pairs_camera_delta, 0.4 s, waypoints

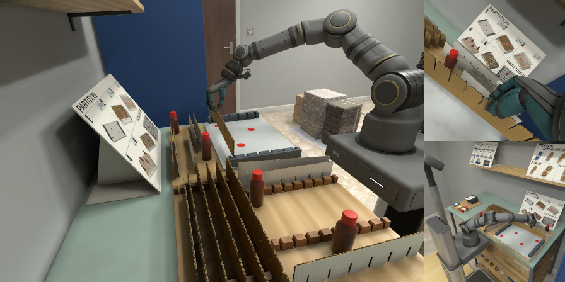R 15 -120 881, 1 95 31, -98 8 -20, 0, tips 14 33 104, 19 44 104, 5 44 104. Base. Camera 402, -5 -90 -44

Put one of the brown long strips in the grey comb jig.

position x=+1 y=+22 z=+11 grip=+1 thumb thumb_x=+1 thumb_y=+12 thumb_z=-4 index index_x=-2 index_y=-10 index_z=-4 middle middle_x=+0 middle_y=-6 middle_z=-3 | base forward=+0 left=+0 turn_left=+0.0
